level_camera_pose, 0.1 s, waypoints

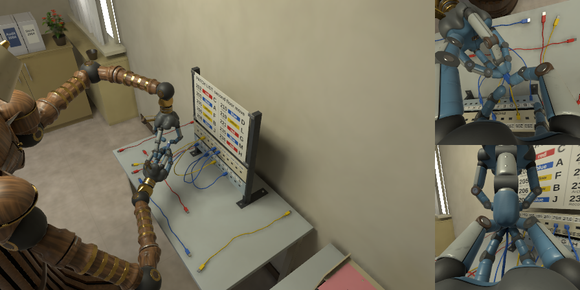R -245 1024 1142, 34 -30 89, 74 67 -5, 1, tips 0 -9 176, 10 0 177, 2 12 178, -12 -2 178. L -238 993 1166, -4 99 -12, -94 0 35, 19, tips 0 19 161, 120 0 175, -1 -19 161, -119 0 175. Base. Camera 2049, 1 65 76, 100 -2 0
R439756535534470589574567495001t500500500i500500500m500500500r500500500 L441748542496599488406500535019t500500500i500500500m500500500r500500500 B500500500

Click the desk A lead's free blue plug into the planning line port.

R439756536534470589573568495000t500506496i488500493m498485491r516502491 L433741549493599487403496522020t500501501i521500487m501499501r481500488
